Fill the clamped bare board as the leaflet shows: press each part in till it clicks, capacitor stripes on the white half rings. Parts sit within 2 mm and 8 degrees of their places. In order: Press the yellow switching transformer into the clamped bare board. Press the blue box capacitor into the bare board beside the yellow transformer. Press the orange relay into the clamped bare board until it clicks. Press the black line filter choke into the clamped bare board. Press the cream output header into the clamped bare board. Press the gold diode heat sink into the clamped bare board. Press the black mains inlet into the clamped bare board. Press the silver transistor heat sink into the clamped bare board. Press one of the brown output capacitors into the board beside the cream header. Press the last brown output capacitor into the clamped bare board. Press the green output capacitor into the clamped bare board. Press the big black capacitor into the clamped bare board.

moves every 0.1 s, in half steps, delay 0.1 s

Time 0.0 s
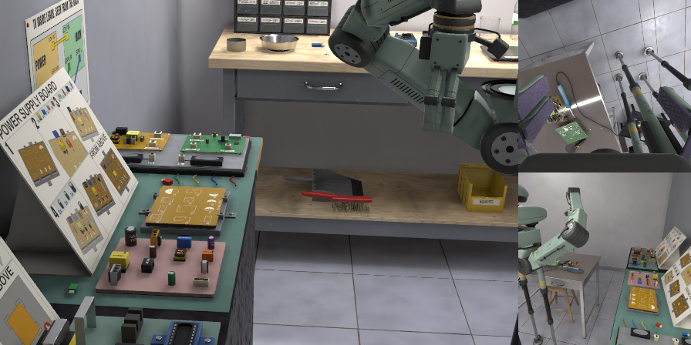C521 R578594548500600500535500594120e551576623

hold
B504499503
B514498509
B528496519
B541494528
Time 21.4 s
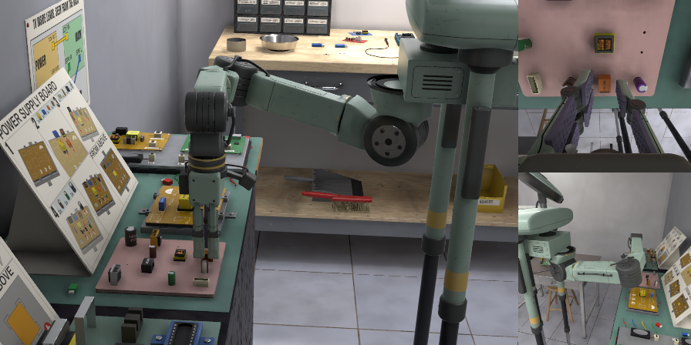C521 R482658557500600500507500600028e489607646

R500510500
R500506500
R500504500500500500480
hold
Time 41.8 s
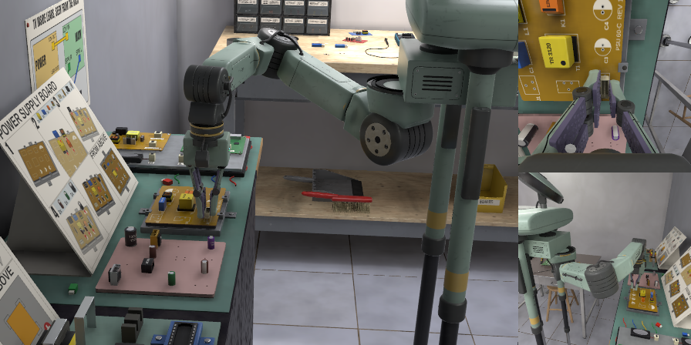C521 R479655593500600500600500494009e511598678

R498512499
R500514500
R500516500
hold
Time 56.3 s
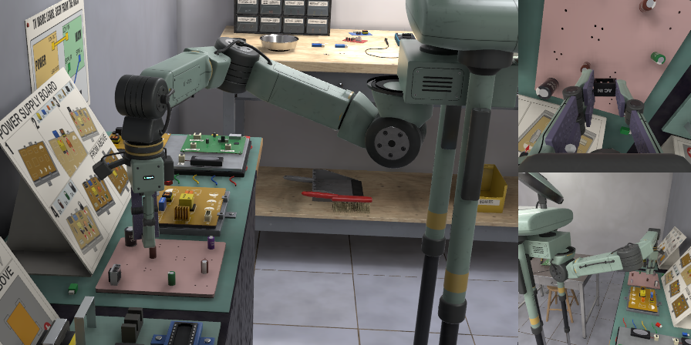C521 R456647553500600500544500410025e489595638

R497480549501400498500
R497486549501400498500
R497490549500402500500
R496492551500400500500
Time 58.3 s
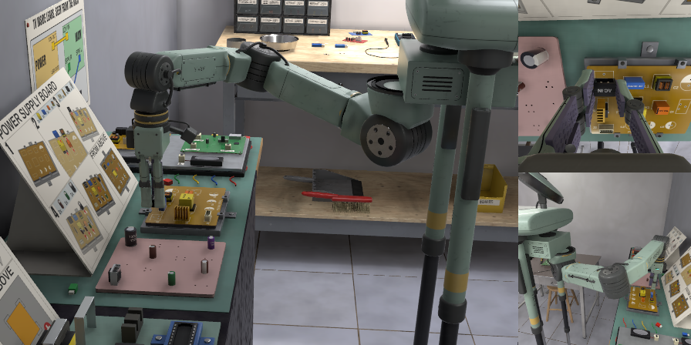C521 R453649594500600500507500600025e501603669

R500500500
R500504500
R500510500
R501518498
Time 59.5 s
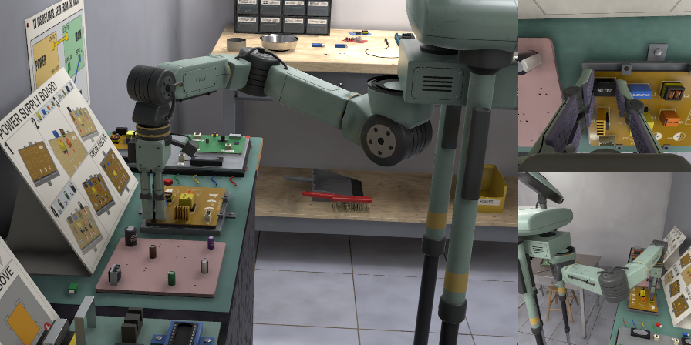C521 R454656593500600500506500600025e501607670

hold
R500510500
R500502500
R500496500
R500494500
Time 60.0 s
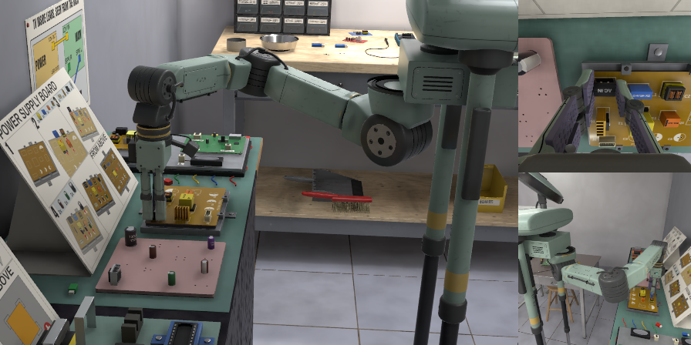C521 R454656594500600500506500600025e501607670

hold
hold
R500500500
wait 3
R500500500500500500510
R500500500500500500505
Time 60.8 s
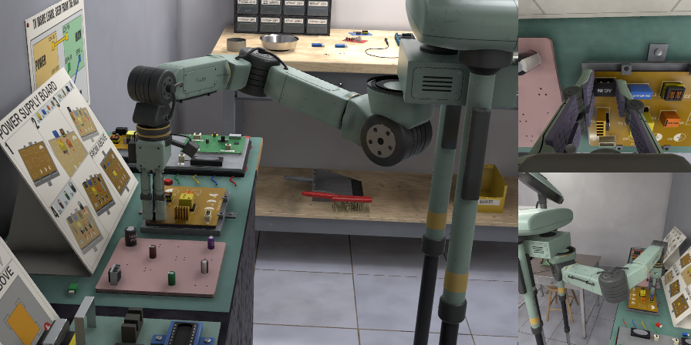C521 R454656594500600500506500600025e501607670

hold
hold
R500496500
R500484500
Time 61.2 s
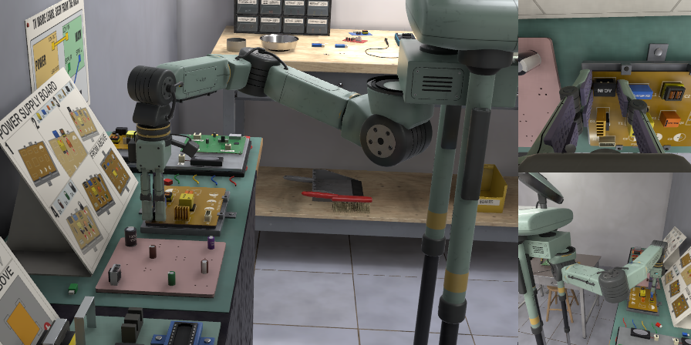C521 R454656594500600500506500600030e501607670

R498470495
R495460478501508498500
R491458456501522498500
R487468428500548500500
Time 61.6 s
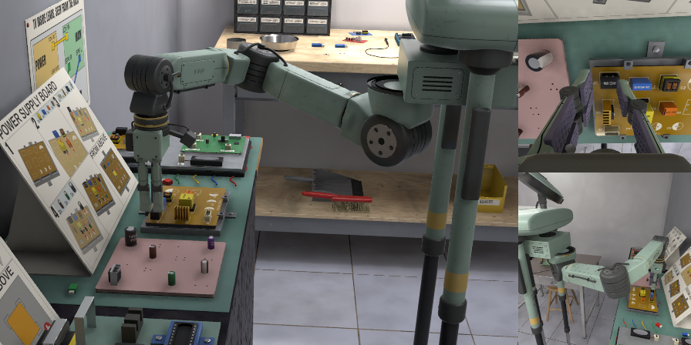C521 R453648589500600500514500599030e499602665

R483482407502574501500
R482494399502586501500
R479498396499592502500
R480500399499592502500
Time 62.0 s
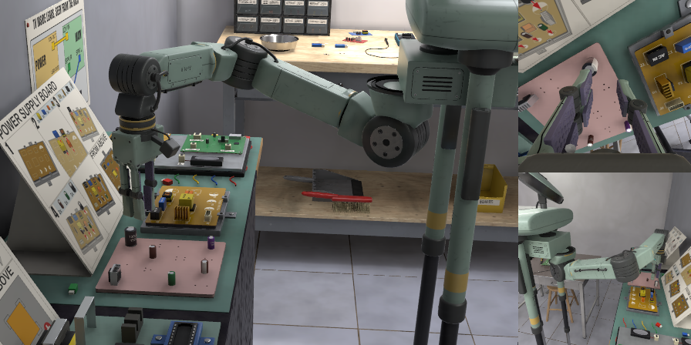C521 R449645568500600501567499574030e492596647

R480502400499592502500
R480508399499592502500
R481512403499586502500
R485514414499572502500
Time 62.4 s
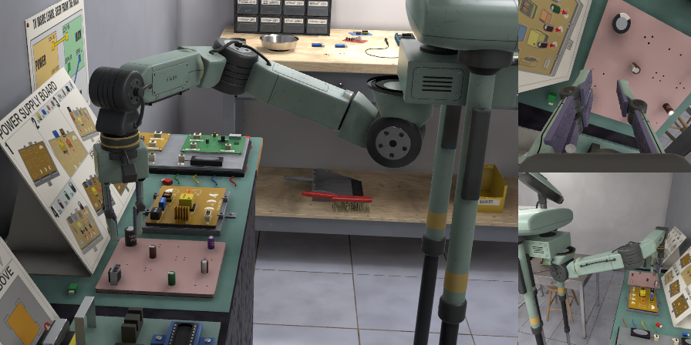C521 R445647547501600501598499518030e488594626

R487518432499550502500
R491520456499528502500
R495518478
R498510490
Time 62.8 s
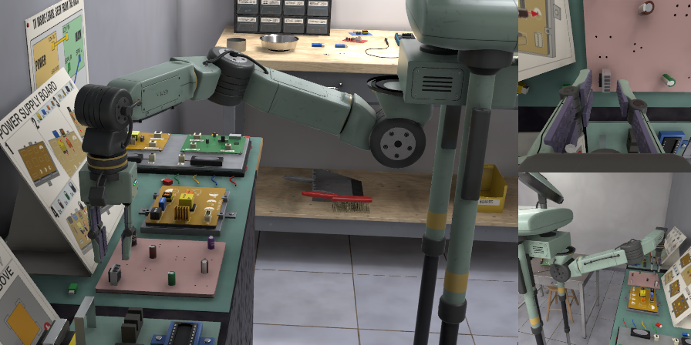C521 R443650537500600501600500494030e487596616

hold
hold
hold
R499508502
R500516500
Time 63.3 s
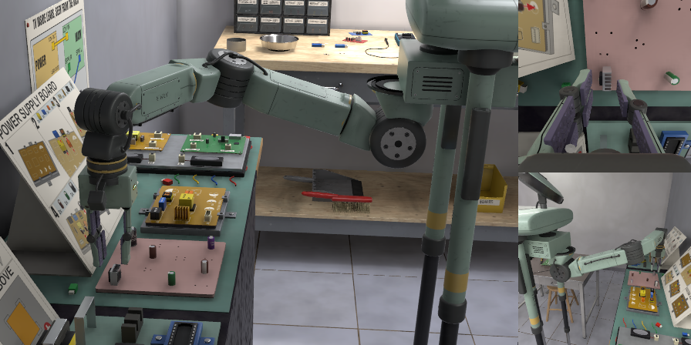C521 R443651536500600500600500494030e486596616

R500526500
R500530500
R500528500
R500518500
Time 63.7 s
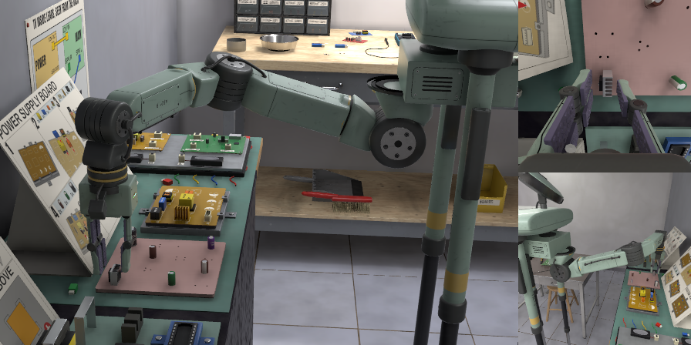C521 R443656537500600500600500494030e486599616

R500508500
R500504500500502500478
hold
hold
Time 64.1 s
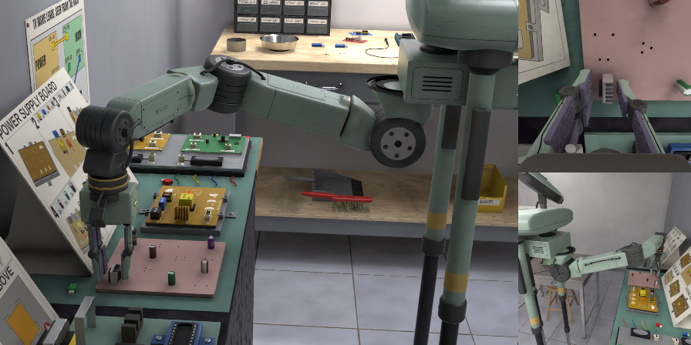C521 R443658536500600500600500493028e486599616

hold
hold
hold
R500498500
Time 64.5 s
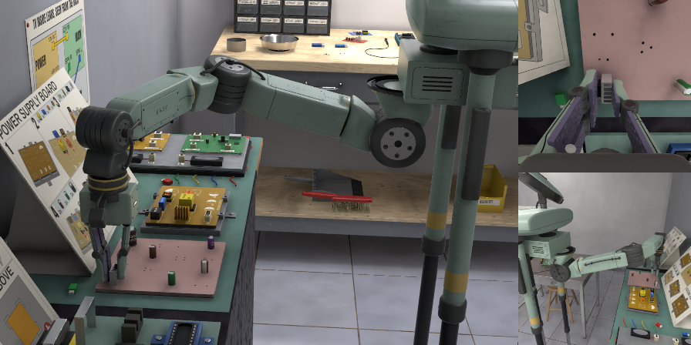C521 R443658536500600500600500493016e486599616

R500488500
R502476505500498500500
R508466530500492500500
R517460558500484500500
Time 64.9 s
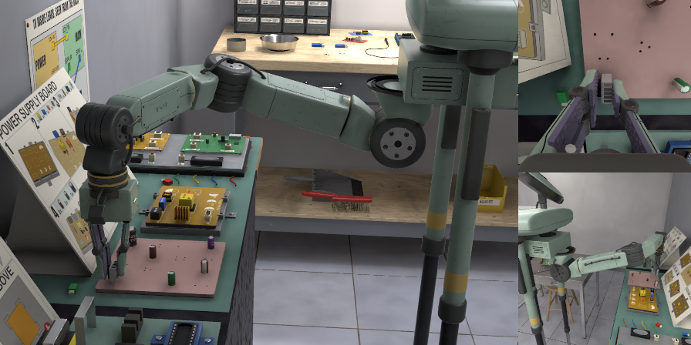C521 R443655537500600500600500494016e486597619

R524464582498470499500
R528472592499454497500
R527478598501446498500
R528482601503442499500
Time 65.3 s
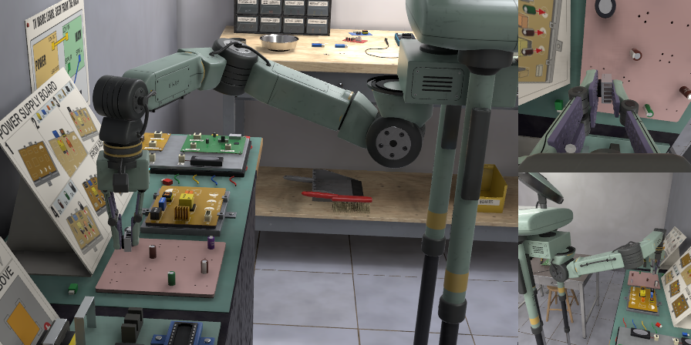C521 R448648555499600499598501520016e490594638

R529486599501442498500
R532490603501442498500
R530492602502444496500
R529492604501442498500
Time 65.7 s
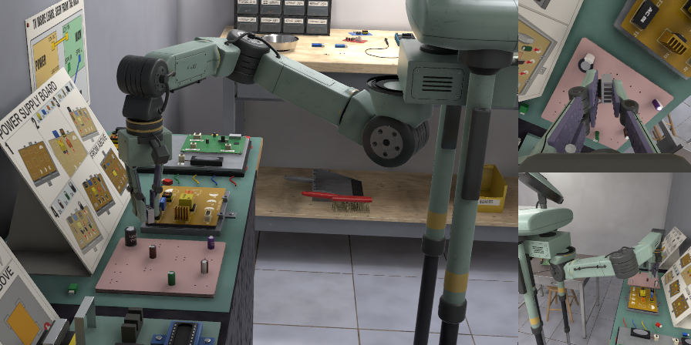C521 R455645576499600499582501558016e498595658

R528496601501442498500
R530498602501442498500
R530500602501442498500
R530502602503444499500e562522575
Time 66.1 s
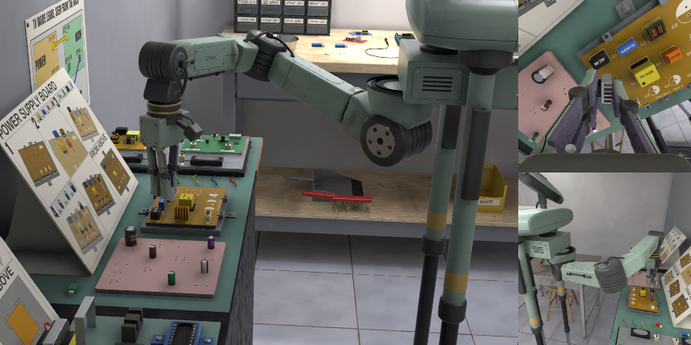C521 R461644597499600499551501586016e509600676

R529508604503444499500e574500569
R527512598501448498500e575502563
R524516586501460498500
R520522571501476498500
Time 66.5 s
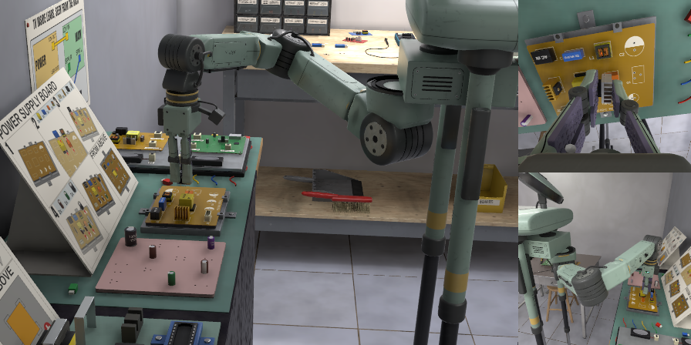C521 R467646618500600500515501599016e523602690

R514522546501488498500
R508520521
R501512507
R499506502502500501500
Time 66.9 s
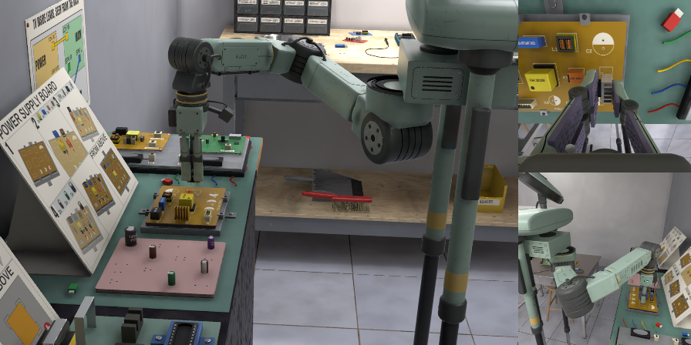C521 R469650627500600500507500600016e528606693

hold
hold
R500502500
R500508500
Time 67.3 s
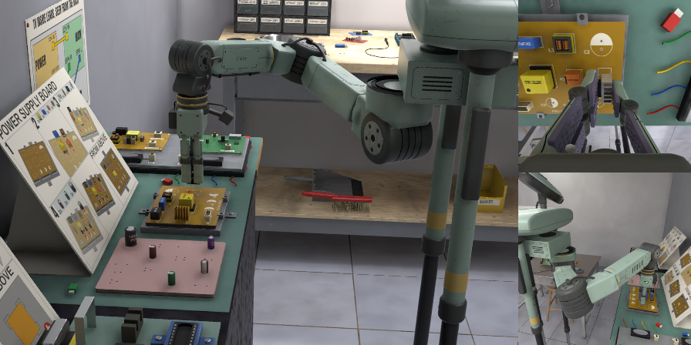C521 R469650627500600501507500600016e528606693

R500512500
R500512500
R500510500
R500512500
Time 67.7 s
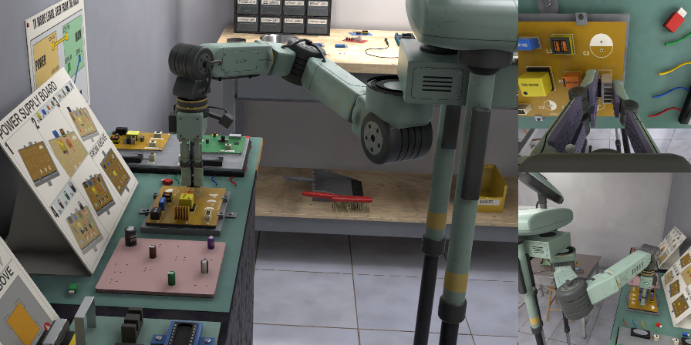C521 R469653627500600500507500600016e528607694

R500512500
R500512500
R500512500
R500514500
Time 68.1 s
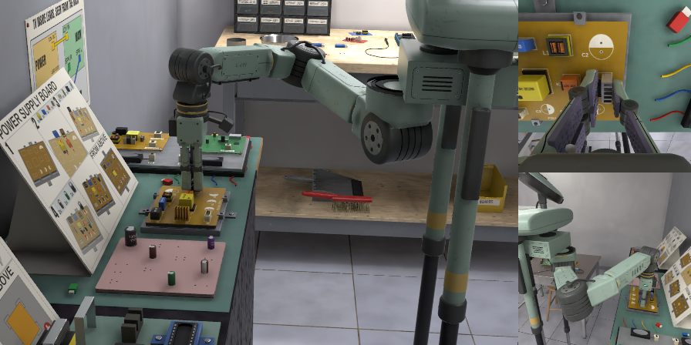C521 R469654627500600500507500600016e528608694

hold
hold
R500504500
R500496500
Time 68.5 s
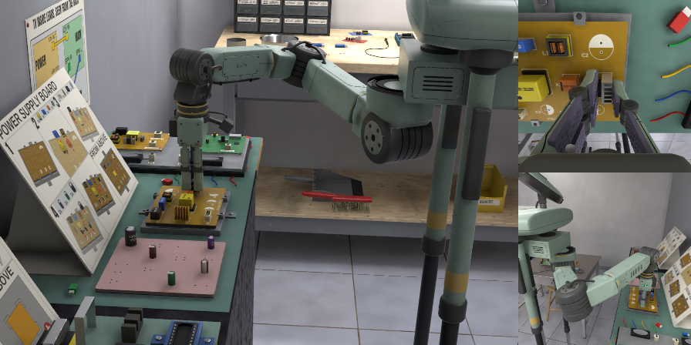C521 R469655627499600500507500600016e528608694

R500494500
hold
hold
R500500500500500500500
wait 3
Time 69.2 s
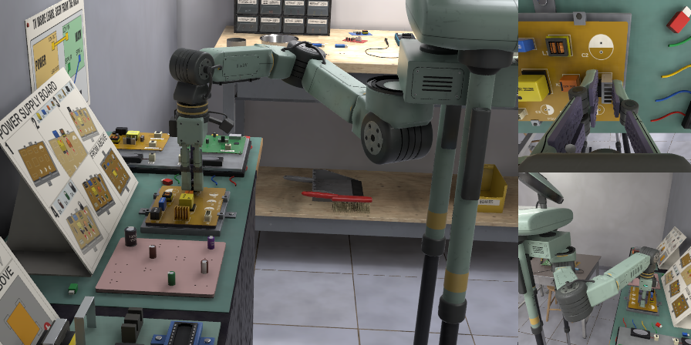C521 R469655627500600500507500600016e528608694

R500500500500500500510
R500500500500500500509
hold
hold
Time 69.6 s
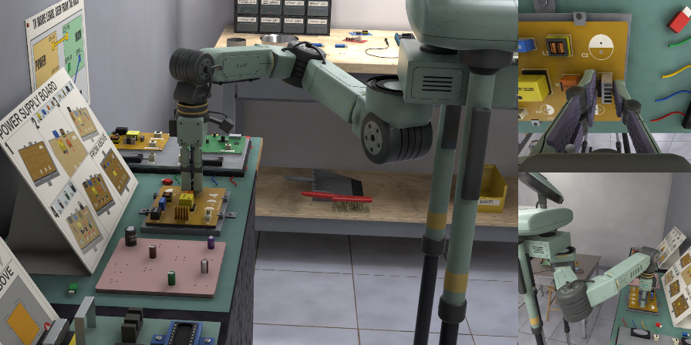C521 R469655627500600500507500600025e528608694

R500494500
R500482500
R498470490
R494464469
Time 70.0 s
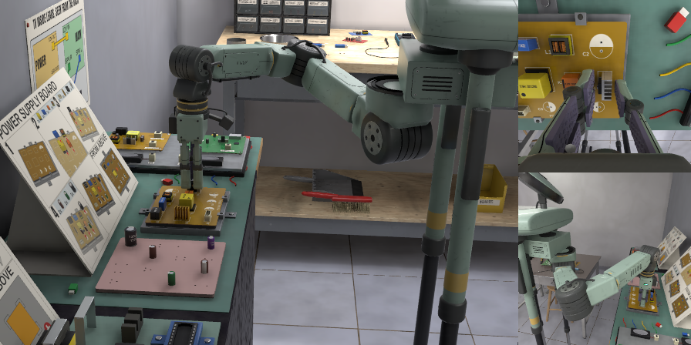C521 R469651626500600500507500600025e528606693

R491466443
R484476420
R480486405
R481494397
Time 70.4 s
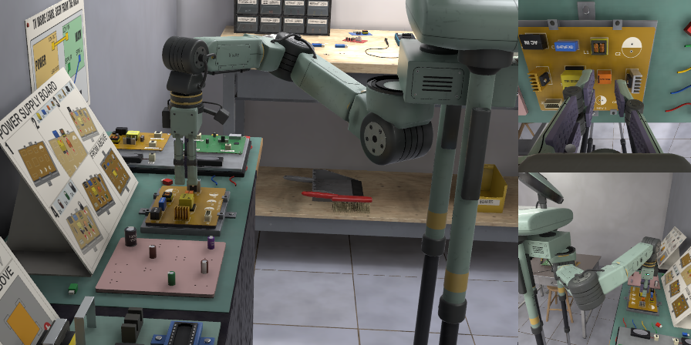C521 R466646611500600500507500600025e516601684

R482498399
R481498401
R480500399
R479504396
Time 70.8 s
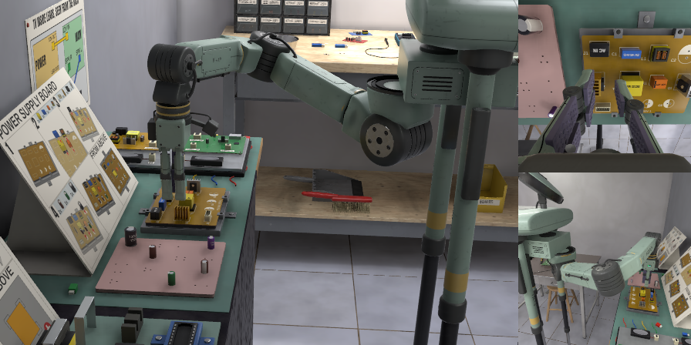C521 R462646589500600500507500600025e503598668

R480508400
R481510401
R483512407
R485516418
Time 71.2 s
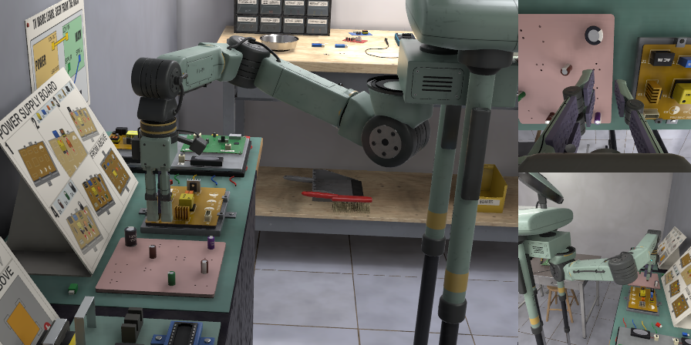C521 R458647568500600501507499600025e493598651

R486520439
R491520463
R497516483
R500508496
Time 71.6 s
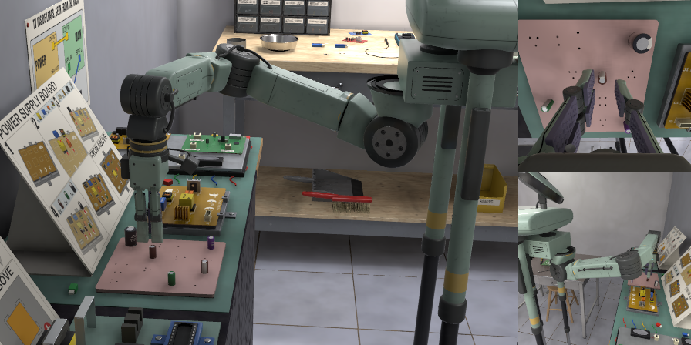C521 R457651559500600500507500600025e489599642

hold
R500500500
hold
R500502500
R498508499
R498518499
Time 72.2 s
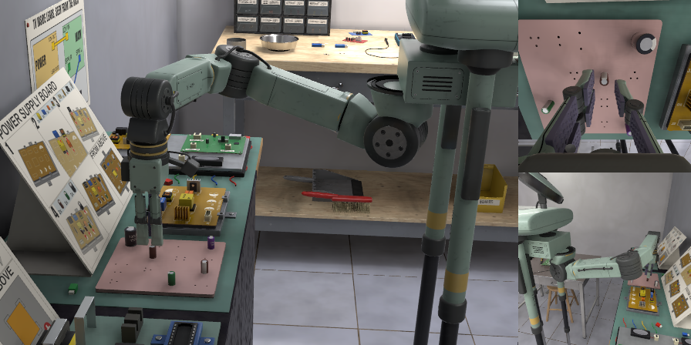C521 R457652559500600500507500600025e489600643

R500526500
R500528500
R500522500
R500514500
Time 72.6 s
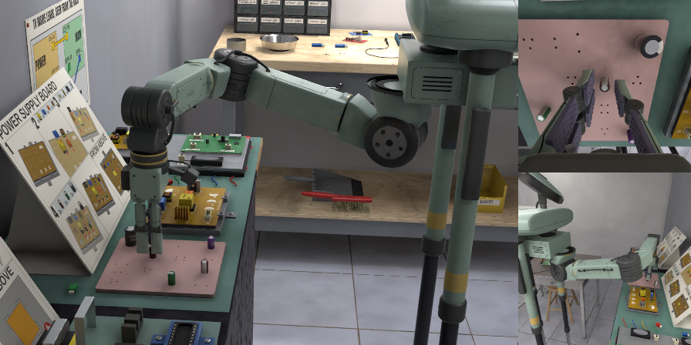C521 R456657559500600500507500600025e489603643

R500506500
R500504500500500500475
hold
hold
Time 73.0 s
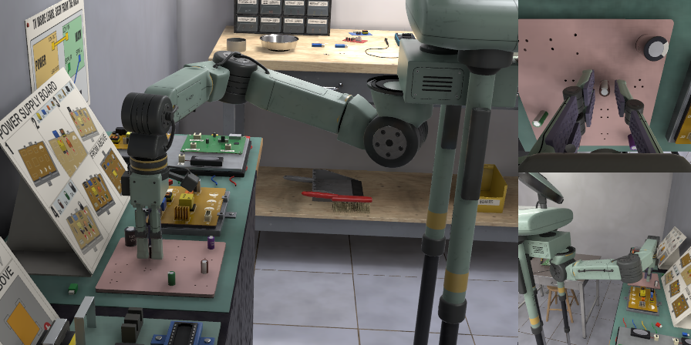C521 R456659559500600500507500600021e489603643

hold
hold
hold
R500494500
